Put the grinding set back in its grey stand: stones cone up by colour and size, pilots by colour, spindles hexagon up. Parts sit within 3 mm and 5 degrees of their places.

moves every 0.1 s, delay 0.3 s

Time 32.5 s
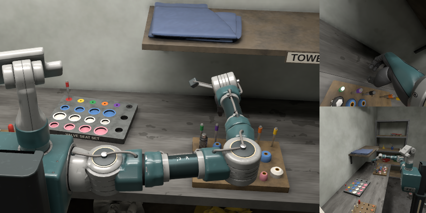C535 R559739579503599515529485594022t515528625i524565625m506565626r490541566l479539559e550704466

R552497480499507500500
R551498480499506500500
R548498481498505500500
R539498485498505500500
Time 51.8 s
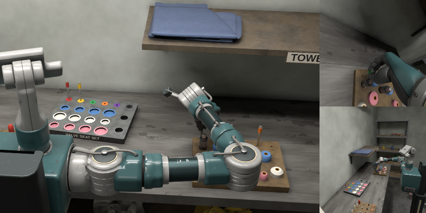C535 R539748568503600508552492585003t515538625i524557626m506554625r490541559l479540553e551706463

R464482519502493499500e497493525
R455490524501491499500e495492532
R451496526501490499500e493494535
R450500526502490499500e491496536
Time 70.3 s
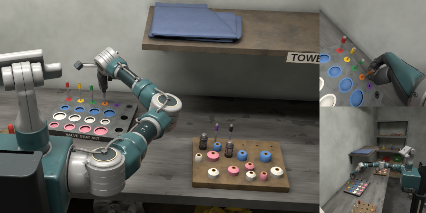C535 R448748629499599510485490598008t516535625i525558626m506557625r490542558l478541553e504715535

R499496499r500500502l500500502
R499487499r500500502l500500502
R501477496502501499500r500500502
R514475488503503499500l500500502
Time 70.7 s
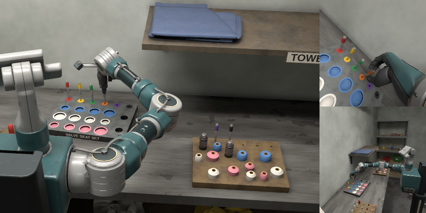C535 R448748629499599510485490598021t515529625i524565626m506565625r490539562l479538556e504715535

R530479479504505499500r500500502
R543489472504506499500r500501501e541496475
R546497469504506500500l500501501
R547503469503507500500
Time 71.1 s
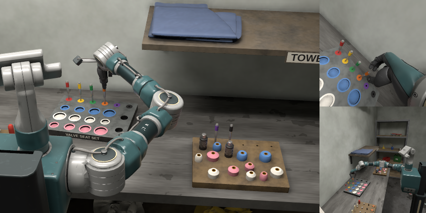C535 R452740626500599513488487598022t515529625i524565626m506565625r490539565l479538558e510712531

R548502469503507500500
R548503469502506500500
R549501470501506500500e532498461
R549500471499506500500
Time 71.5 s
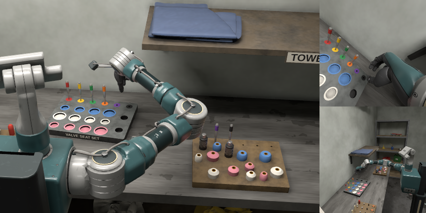C535 R471739614502598519497481598022t515529625i524565626m506565625r490540566l478539560e528713517

R548498471499506500500
R548499470498506501500
R549498471498506501500
R550498471498505501500
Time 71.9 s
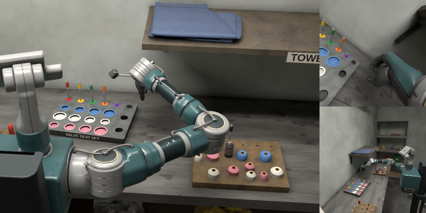C535 R492740602503598520506480598022t515529625i524565626m506565625r490540566l478539560e540712500

R549498471498505501500
R549497471498505501500
R549498472498506500500
R550497472497506500500
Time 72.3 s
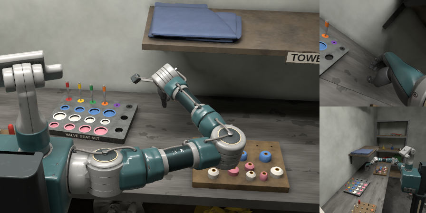C535 R512739590502598517514483598022t515529625i524565626m506565625r490540566l478539560e547711483

R549497472497505501500
R547497473497505501500
R544497474498505501500
R535498479498504500500
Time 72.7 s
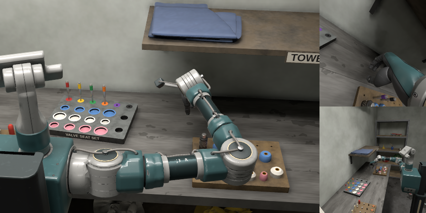C535 R530739580503599515521485597022t515529625i524565626m506565625r490540566l478539560e550709471

R525499485497503500500
R512499493
hold
R499499499
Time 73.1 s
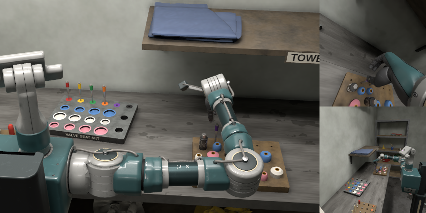C535 R550738568502599511528489595022t515529625i524565626m506565625r490540566l478539560e551707458

hold
R499501499
R499507499
R499514499
R498519499
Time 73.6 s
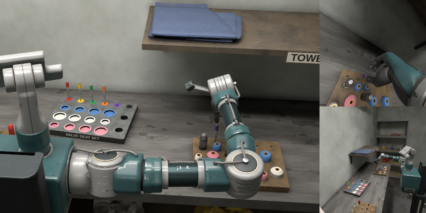C535 R552738568502600509528490595022t515529625i524565626m506565625r490540566l478539560e551707458

R498519499
R499517499
R499514499
R499509499
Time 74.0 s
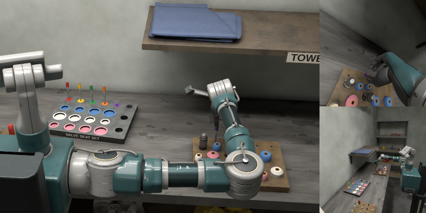C535 R552743568502600509528491595022t515529625i524565626m506565625r490540566l478539560e551707457

hold
hold
hold
Rt500507500i500493500m500495500
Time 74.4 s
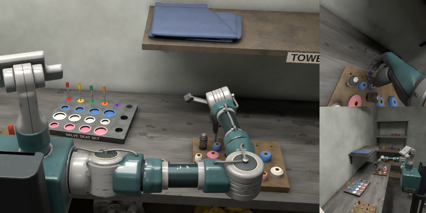C535 R552750568502600509528490595022t515529625i524565626m506565625r490540566l478539560e551708457

hold
Rt499507500i500492500m500495500
Rt499506499i500492499m500495499
Rt500506499i500492499m500495499
Rt500502499m500495500
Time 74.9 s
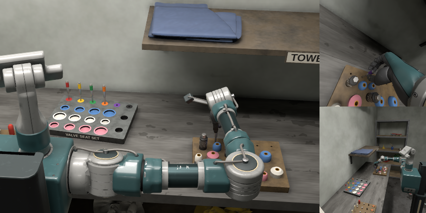C535 R552750568502600509529490595011t516534625i524559626m506561625r490540566l478539560e551708457

Rt501505498i499498499m500499499
Rt501508497m500498498r500500497l501500497
R499499499
Rt501507498i499497499m500497499
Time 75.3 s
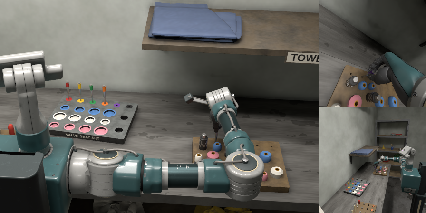C535 R552749568502600509529490595004t515536625i524553626m506557626r490540566l478539560e551708457

Rr500500497l500500498
Rt501506499l500500498
hold
R499495499r499501498l500501498
R499489499t500505499
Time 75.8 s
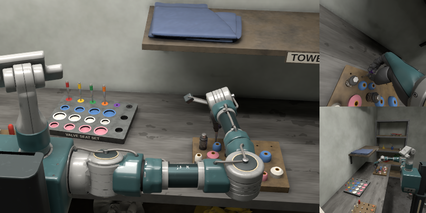C535 R552750568502600509529490595004t515538624i524554626m506558625r491540562l479539556e551708457

R498481500
R495476502501500500500r500501500
R485476507502498499500l500500501
R470479516503496499500
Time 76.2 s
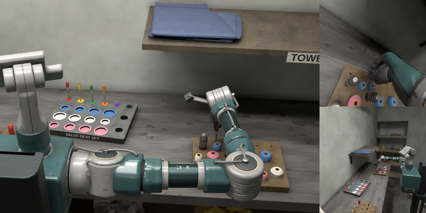C535 R552747568502600509529491595004t515537625i524554626m506558625r490541559l478540554e551707457

R457486524504495499500t501507498e499502525
R450494528504495499500l501500499e499502530
R448501528503494499500r500500499e497503533
R447502529503493499500e495505535
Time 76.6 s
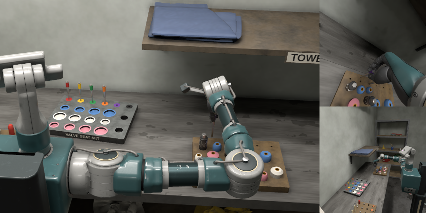C535 R544738572502599513525487596004t515537625i524554626m506558625r490542560l478540555e551708464

R448502529504493498500e492505538
R447502529504494498500
R447502529503494499500
R448501529503494499500
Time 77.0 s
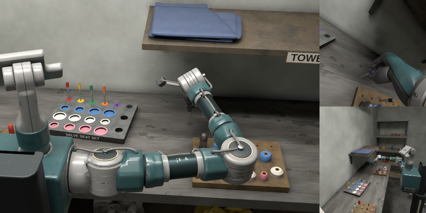C535 R523738585503598517516483597004t515538625i524554626m506558625r490542559l479540554e549710479

R448501530503493499500
R448500530503493498500
R448500530502493498500e475501542
R448499530501494499500
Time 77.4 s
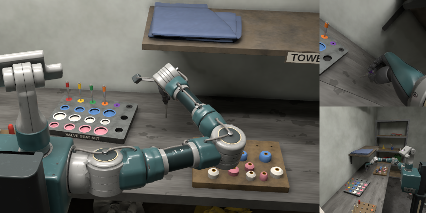C535 R502739598503598521507479597004t515538625i524554626m506558625r490542559l479540554e542712496

R449497530499493499500
R449496531497493499500
R452497531496492500500
R456500528495493500500
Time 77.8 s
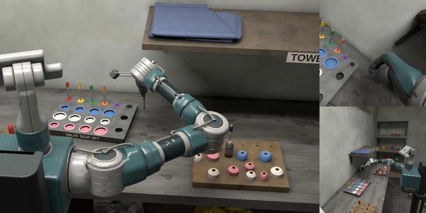C535 R482739611503597523498477597004t515538625i524554626m506558625r490542559l479540554e531713514

R467505521495494501500
R480509512496496501500
R493509505497498501500
hold
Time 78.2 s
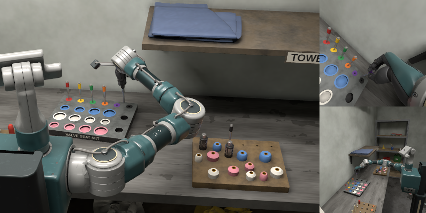C535 R463739623502599516487484598004t515538625i524554626m506558625r490542559l479540554e515712528

hold
hold
hold
R499500498
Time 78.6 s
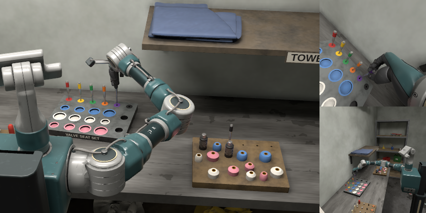C535 R460742626500599513485488598004t515538625i524554626m506558625r490542559l479540554e513713530

Re501498499
R500499497
hold
hold
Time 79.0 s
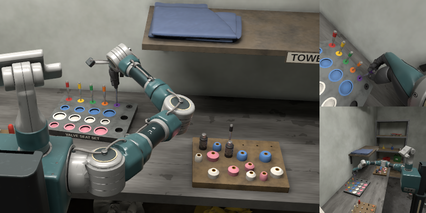C535 R460742625500599513485487598004t515538625i524554626m506558625r490542559l479540554e513713529

hold
R499500498
R499501498
R499502498
R499502498
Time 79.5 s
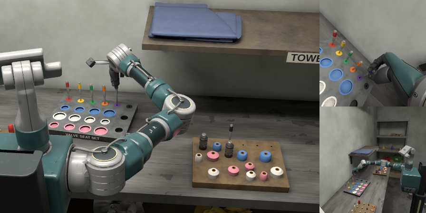C535 R460742625500599513485487598004t515538625i524554626m506558625r490542559l479540554e514712529

R499503498
R499503499
R499504499
R499503499
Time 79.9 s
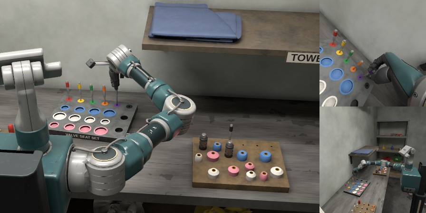C535 R460743625500599513485487598004t515538625i524554626m506558625r490542559l479540554e514713529

R499502499
hold
hold
hold
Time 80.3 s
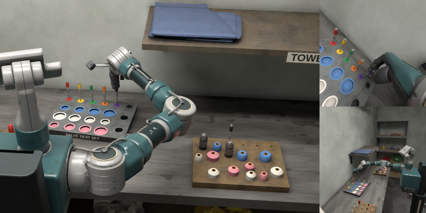C535 R460745625500599513485487598004t515538625i524554626m506558625r490542559l479540554e514714529

R498502500
R498505501
R499508501
R499507501
R499504500t501508497i500498499m499496498r500501499l500501499
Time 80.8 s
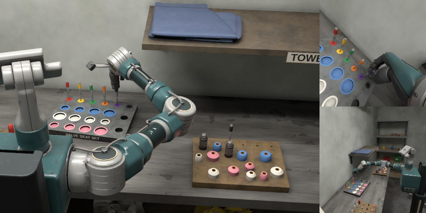C535 R460745625500599513485487598004t515538625i524554626m506558625r490542559l479540554e514714529

hold
hold
hold
R499500499t500504499m500497499
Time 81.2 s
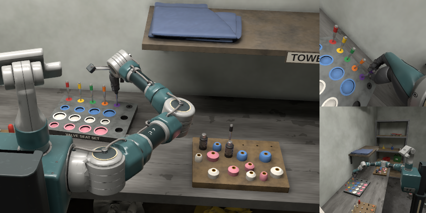C535 R460748626500599513485487598003t515538624i524554626m506558625r490542558l479541553e513715529

R499501499t500501500i500499500m500499500
Rt500499500i500501500m500501500
Rt500499500i500502500m500501500
Rt500498500i500503500m500502500
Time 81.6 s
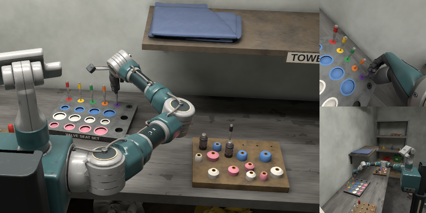C535 R460748626500599513485487598003t515539624i524554625m505558625r490542558l478541553e513715529

Rt500498500i500503500m500503500
Rt500494500i500507500m500506500r500499501l500499501
Rt500493500i500508500m500506500r500500502l500500502
R499498499i499507500m501503500r500500502l500498505
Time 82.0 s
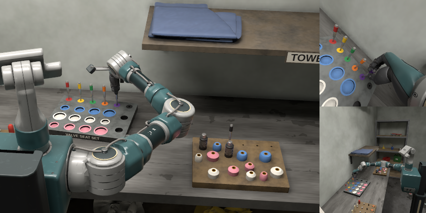C535 R460748626500599513485487598006t515537624i525556625m505560625r490542558l478541553e513715529

R499496499i499503500m501500500r500497504
R500487499501500500500r500497504l500500503
R503480496t500499500l501500502
R519481487502503500500r500500502
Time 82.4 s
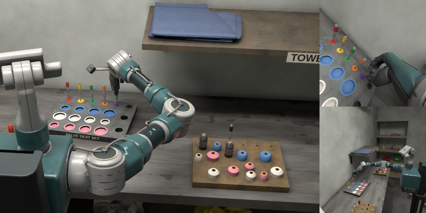C535 R460748626500599513485487598020t515530624i524564625m506566625r490542560l478541555e513715529

R536489478502505500500e531496477
R547496473502506501500r500501502l500499501e539499467
R549499472502506501500e537500465
R548501472501506501500
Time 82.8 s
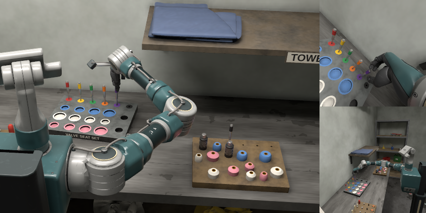C535 R463742624500599514486486598021t515529624i524565625m506565625r490539564l479540559e516713527

R547500472500506500500
R547498472500505500500
R548498471499505500500
R549497471499506501500
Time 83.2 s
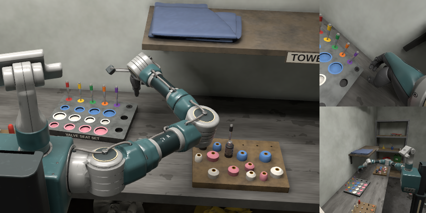C535 R485742611500599517496483598021t515529624i524565625m506565625r490540566l479539560e534713509

R548496472499506501500
R548497472499506500500
R548497472498506500500
R549496472498506500500
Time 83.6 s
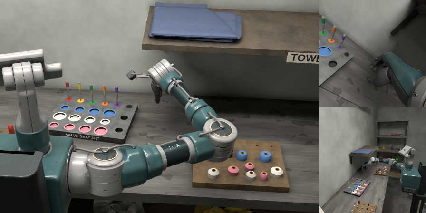C535 R503741601500599517503483599021t515529624i524565625m506565625r490540566l479539560e542713497

R548496472498506500500
R548496472499506500500
R548496472499506501500
R548496472498506500500
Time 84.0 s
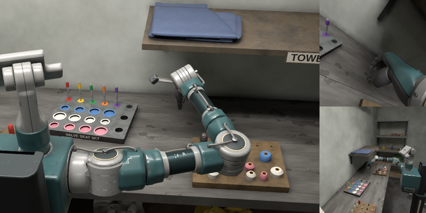C535 R526740588501599515513485598021t515529624i524565625m506565625r490540566l479539560e549711478

R548496473498506500500
R546496474498506500500
R543497475499505500500
R534498480499504500500
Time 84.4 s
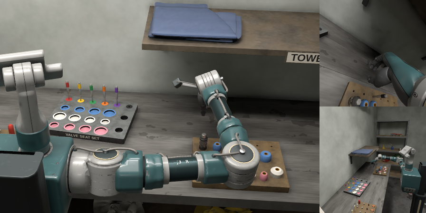C535 R546739577502599513521487597021t515529624i524565625m506565625r490540566l479539560e551708465

R524498485499503500500
R512499492
hold
hold
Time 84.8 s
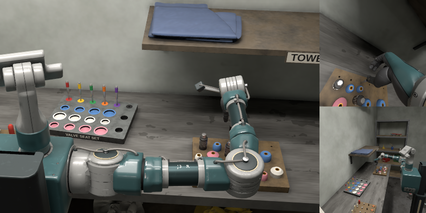C535 R562738568502599511528489595021t515529624i524565625m506565625r490540566l479539560e551706457

hold
R498507499
R498514499
R499519499
R499519499
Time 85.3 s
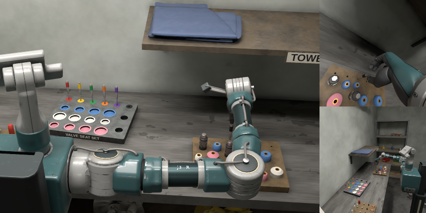C535 R564738567502599511528489595021t515529624i524565625m506565625r490540566l479539560e551706457

R499518499
R498514499
R498508499
hold
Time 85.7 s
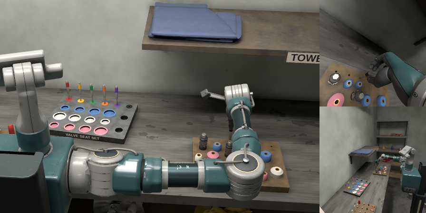C535 R564746567502599511528489595021t515529624i524565625m506565625r490540566l479539560e551706456

hold
hold
hold
Rt500503500i500497500m500497500
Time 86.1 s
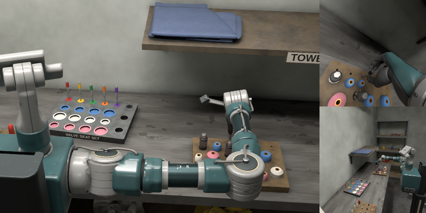C535 R564749567502599511528489595021t515529624i524565625m506565625r490540566l479539560e551706456

Rt500505500i500495500m500495500
Ri500495500m500495500
Rt500505500i500495500m500495500
Rt500504500i500495500m500495500
Rt500504500i500495500m500494500
Ri500494500m500494500
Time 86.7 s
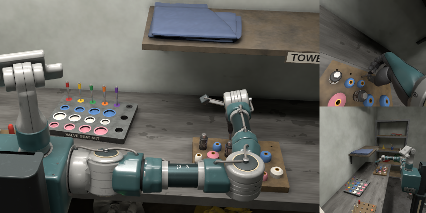C535 R564749567502599511528489595011t515534624i524559625m506559626r490540566l479539560e551706456

Ri500498499m500499499
Rt500508498i499498499m500498498r500500498l500501498
Rt501509497r500500497l501500497
Rt501509497i499496499m499495498l501501497
